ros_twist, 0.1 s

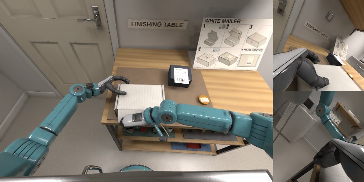R 321 38 841, 4 29 -95, 4 95 30, 0, tips 14 44 123, 20 51 125, 5 48 124. L 516 45 897, -18 -94 -28, -98 17 6, 61, tips 16 -9 124, 21 -84 125, 4 -84 125. Base. Camera 122 -2 1408, 58 -1 -81, -2 -100 0

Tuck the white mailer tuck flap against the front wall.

right_twist: {linear: {x: 0.049, y: -0.001, z: -0.015}, angular: {x: -0.13, y: -0.58, z: -0.03}}
right_gripper: {position: 0.000}
right_thumb: {thumb_x: 0.000, thumb_y: 0.000, thumb_z: 0.000}
right_index: {index_x: 0.000, index_y: 0.000, index_z: 0.000}
right_middle: {middle_x: 0.000, middle_y: 0.000, middle_z: 0.000}
left_twist: {linear: {x: 0.004, y: 0.003, z: 0.014}, angular: {x: 0.01, y: 0.27, z: 0.00}}
left_gripper: {position: 0.058}
left_thumb: {thumb_x: 0.000, thumb_y: 0.000, thumb_z: 0.000}
left_index: {index_x: 0.000, index_y: 0.000, index_z: 0.000}
left_middle: {middle_x: 0.000, middle_y: 0.000, middle_z: 0.000}
cmd_vel: {linear: {x: 0.000, y: 0.000}, angular: {z: 0.00}}
